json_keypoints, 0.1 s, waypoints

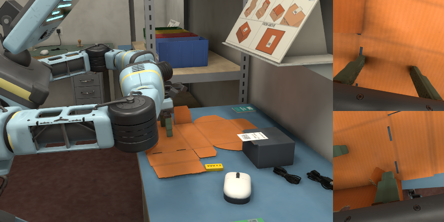R 516 -45 58, 18 8 -98, -5 -99 -9, 0. L 598 100 16, 9 -1 -100, -6 -100 0, 90. Base. Camera 291 -1000 474, 26 91 -32, 96 -28 -3
{"right": {"points": [494.8, -55.3, 176.0, 516.7, -35.3, 59.3, 515.8, -55.2, 57.5]}, "left": {"points": [587.2, 100.8, 135.1, 594.6, 45.5, 15.7, 600.9, 154.9, 15.6]}, "base": [0.0, 0.0, 0.000]}

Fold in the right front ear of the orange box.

{"right": {"points": [496.7, -75.8, 177.6, 519.1, -55.7, 61.0, 518.2, -75.6, 59.1]}, "left": {"points": [587.1, 101.9, 129.6, 594.2, 45.7, 10.5, 600.4, 155.0, 9.6]}, "base": [0.0, -0.4, 0.000]}
